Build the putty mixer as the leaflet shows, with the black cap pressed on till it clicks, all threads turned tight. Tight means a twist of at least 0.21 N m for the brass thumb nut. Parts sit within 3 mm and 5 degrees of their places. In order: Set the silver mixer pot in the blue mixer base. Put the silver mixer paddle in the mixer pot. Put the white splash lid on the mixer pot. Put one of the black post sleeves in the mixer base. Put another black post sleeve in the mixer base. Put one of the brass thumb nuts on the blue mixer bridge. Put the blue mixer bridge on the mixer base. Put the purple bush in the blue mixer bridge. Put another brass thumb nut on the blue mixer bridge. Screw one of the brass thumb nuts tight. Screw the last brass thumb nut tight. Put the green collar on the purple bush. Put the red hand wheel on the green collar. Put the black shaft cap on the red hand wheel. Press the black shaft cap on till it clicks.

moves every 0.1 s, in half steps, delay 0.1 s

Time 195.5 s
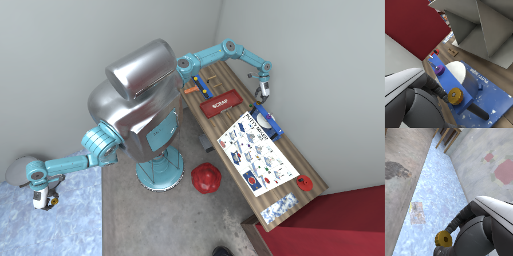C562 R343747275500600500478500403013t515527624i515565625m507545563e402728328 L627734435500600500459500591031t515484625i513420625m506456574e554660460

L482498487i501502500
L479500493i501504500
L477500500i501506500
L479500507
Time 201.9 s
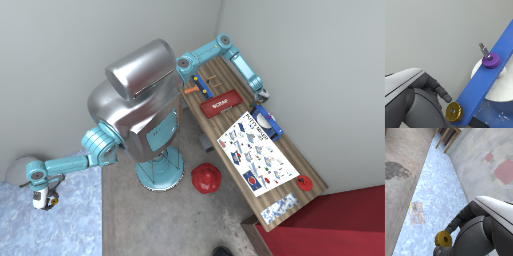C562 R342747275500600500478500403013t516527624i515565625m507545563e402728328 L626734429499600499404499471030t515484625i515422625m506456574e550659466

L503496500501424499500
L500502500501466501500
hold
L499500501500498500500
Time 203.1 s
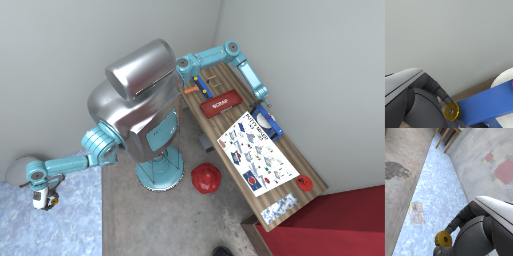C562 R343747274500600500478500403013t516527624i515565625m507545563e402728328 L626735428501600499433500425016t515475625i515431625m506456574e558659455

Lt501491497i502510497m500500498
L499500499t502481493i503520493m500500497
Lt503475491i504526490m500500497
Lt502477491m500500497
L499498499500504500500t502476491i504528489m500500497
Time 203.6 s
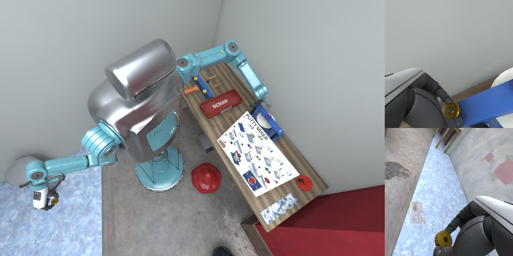C562 R343747275500600500478500403013t516527624i515565625m507545563e402728328 L626735428501600499433500425010t516470623i516433625m506456571e558659456

L500498497500518500500m500500497
L501498499500532500500t503476491m500500497
L503498497499540499500t507476491m500500497
L500498497499542499500t511475491i494525489m500500497
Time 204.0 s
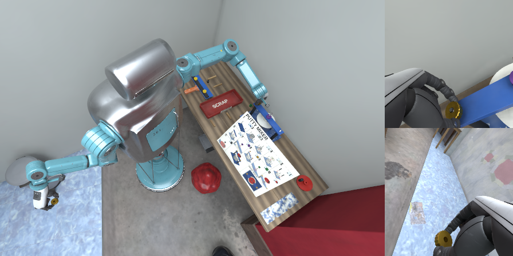C562 R342747275500600500478500403013t516527624i515565625m507545563e402728328 L626735428500600499425500433008t510469623i526436625m506456568e556659458

L500498497500544500500t513475491m500500497
L501498496500544500500t514475490i493525488m500500497
L503496494499544499500t515475490i491526488m500499498
Rt501515496 L501498496499542499500
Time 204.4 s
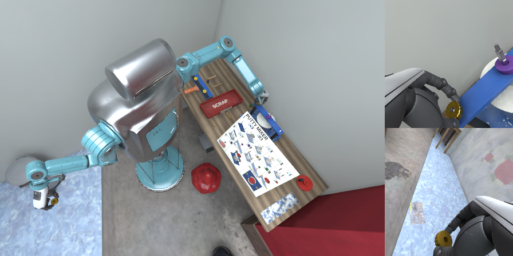C562 R342747275500600500478500403013t516527624i515565625m507545563e402728328 L626735428500600499409500458007t510469623i527437625m507456564e552659464

L497498500500542500500t513473489i502525490
L499498499500542500500t507473489i504525490
L500498494499542499500t503475490
L500498492499542499500i501527489
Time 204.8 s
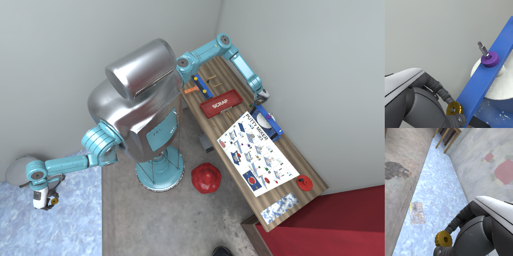C562 R343747275500600500478500403013t515527624i515565625m507545563e402728328 L626735429500600499401500487011t522470624i519434625m506455563e548659468

L499498493500542500500
L500498494500542500500t500475490i503526490
L497498494499544499500
L497498494500544500500
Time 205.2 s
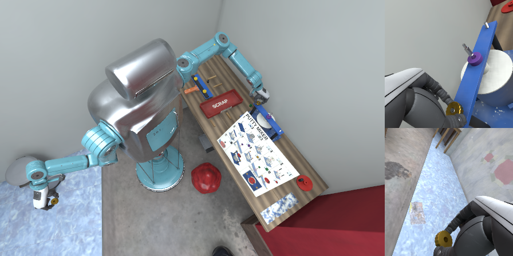C562 R343747275500600500478500403013t515527624i515565625m507545563e402728328 L626735429500600500401500517010t522470623i515434625m506455563e545659470

L499498496500542500500
L499498496500542500500
L499498496500542500500t499476491
L499500496500542500500
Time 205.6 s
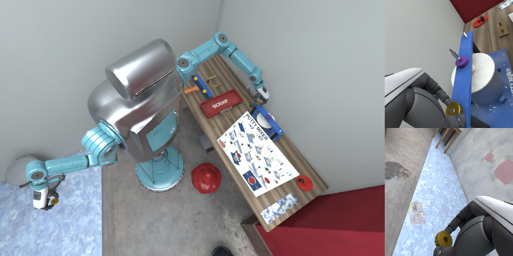C562 R343747275500600500478500403013t515527624i515565625m507545563e402728328 L626735429501600500411501545010t522470623i515434625m507455563e545659470

L497500497499542501500
L497498497499544501500
L497498497500544500500
L497498497500542500500t498476491
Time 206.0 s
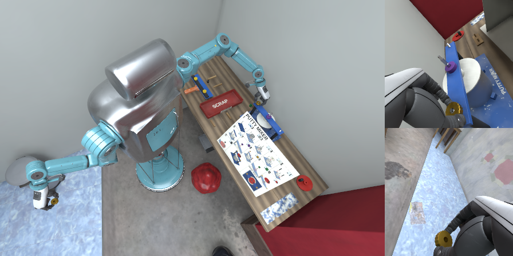C562 R343747275500600500478500403013t515527624i515565625m507545563e402728328 L626735429501600499428501570010t521470623i515434625m507455563e548659468

L499498496500542500500
L497498497500544500500
L497498497500544500500e532500467
L497498497499540501500t497475491i505527489
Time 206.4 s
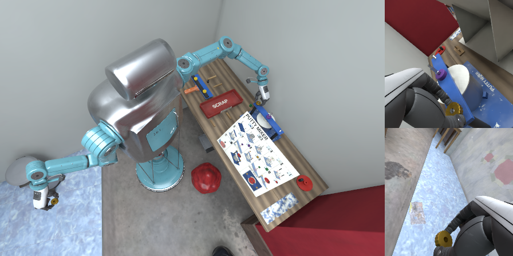C562 R343747275500600500478500403013t515527624i515565625m507545563e402728328 L626735429501600500452501588011t521470624i515434625m507455563e552660463

L497498497499526501500
hold
L497498497
Lt496475490
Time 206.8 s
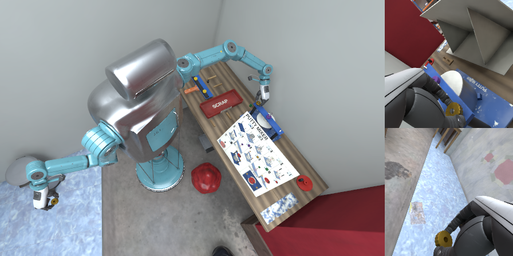C562 R343747275500600500478500403013t515527624i515565625m507545563e402728328 L626735428501600499469502595011t520470624i515434625m507455563e556660458

hold
Lt498487496i503514496
Lt501500500i500501500
Lt501501500i500499500
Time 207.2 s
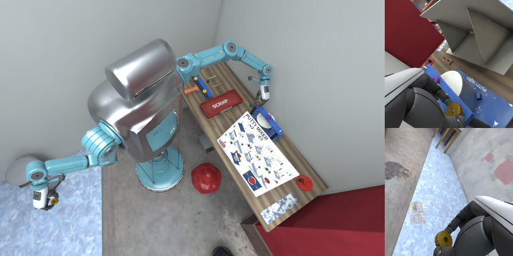C562 R343747275500600500478500403013t515527624i515565625m507545563e402728328 L626735428501600499469502595012t519471624i515434625m507455563e556660458

Lt501501500i500498500
Lt500501500i500498500
Lt500502500i500497500
Lt498509500i500492500m500501504
Lt496512500i500492500m500502507
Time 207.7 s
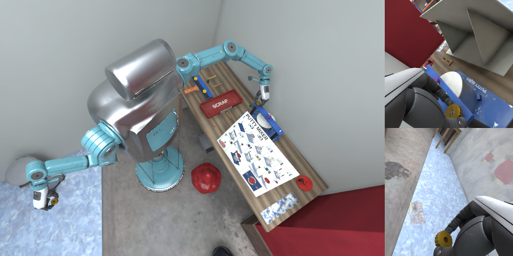C562 R342747275500600500478500403013t515527624i515565625m507545563e402728328 L626734428501600498469502595016t520474624i515431625m507455563e556660458

Lt496508500m500502508
Lm500500506
Lt498500500m500499504
Lm500499503
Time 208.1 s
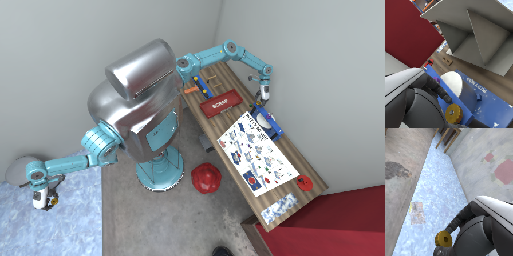C562 R342747274500600500478500403013t515527624i515565625m507545563e402728328 L626734428501600498469502595029t516484624i515423625m507457571e556660458

hold
hold
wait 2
L501500501501482501500
L500502503501452501500
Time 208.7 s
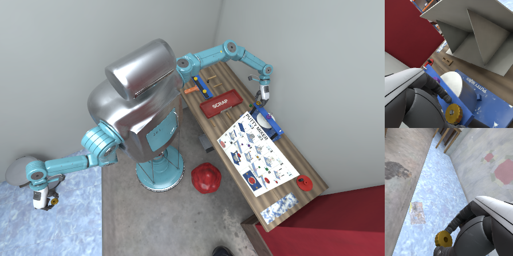C562 R342747274500600500478500403013t515527624i515565625m507545563e402728328 L626734428501600499469502595029t515484624i515423625m507456574e556660458

L500502503501428501500
L499498501499426499500
L499498499497434500500
L500498497497438500500
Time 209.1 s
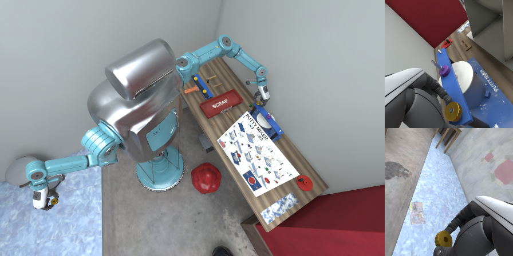C562 R342747275500600500478500403013t515527624i515565625m507545563e402728328 L626735429500600500433500574029t515484624i515423625m507456574e549659467

L501500499499440501500
L500500500499440501500
L501500501499440501500
L501500501500438500500
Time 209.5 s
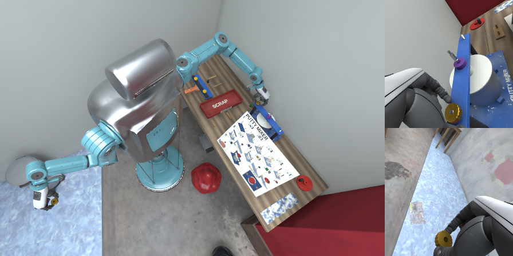C562 R342747274500600500478500403013t515527624i515565625m507545563e402728328 L626735428500600499408500540029t515484624i515423625m507456574e545659470

L503500500500432500500
L503500500500418500500
L501500501500414500500
L501498501499442499500
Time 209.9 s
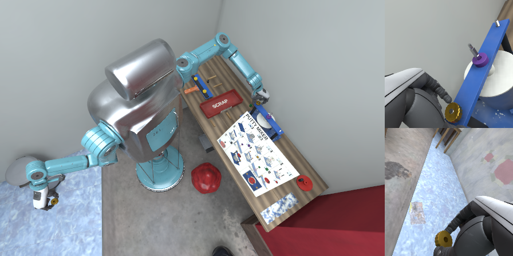C562 R342747275500600500478500403013t515527624i515565625m507545563e402728328 L626735428500600498400500492029t515484624i515423625m507456574e547659468

L500498500499476499500
hold
hold
hold
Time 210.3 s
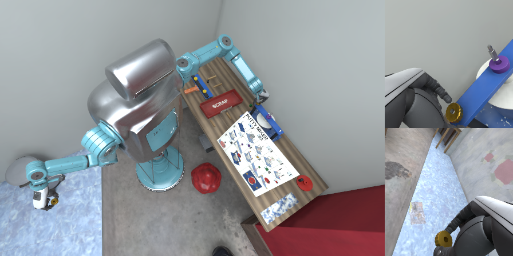C562 R342747275500600500478500403013t515527624i515565625m507545563e402728328 L626734428501600498406500466029t515484624i515423625m507456574e550659466

L500502497t500494500i500506500
Lt500488500i500512500
Lt500488500i500512500
Lt500493500i500505500
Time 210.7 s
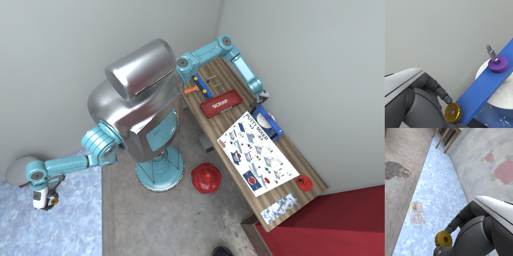C562 R342747274500600500478500403013t515527624i515565625m507545563e402728328 L626735428501600498406500467022t515479624i515428625m507456574e550659465

Lt500496499i501506498m500500499
Lt501488496i503515495m500500497
Lt502479492i504524491
L499500499t502478492i504525491m500500497
Lt502477491i504526490m500500497
L499500499500502500500m500500497
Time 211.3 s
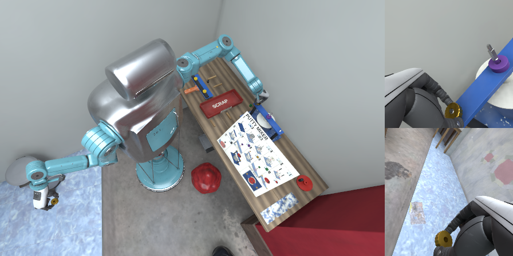C562 R343747275500600500478500403013t515527624i515565625m507545563e402728328 L626735428501600498406500466011t516471623i515434625m507456571e550659465

L499498499500514500500m500500497
L499498499500524500500m500500497
L499498499500530500500
L499498499500532500500t500478492m500500497
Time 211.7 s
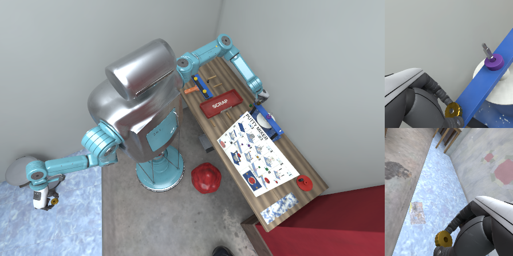C562 R343747275500600500478500403013t515527624i515565625m507545563e402728328 L626735428501600498403500477011t518470623i515433625m507456567e549659467

L500498497500534500500
L500498497500532500500
L499498499499526499500m500499498
L500498497499518499500
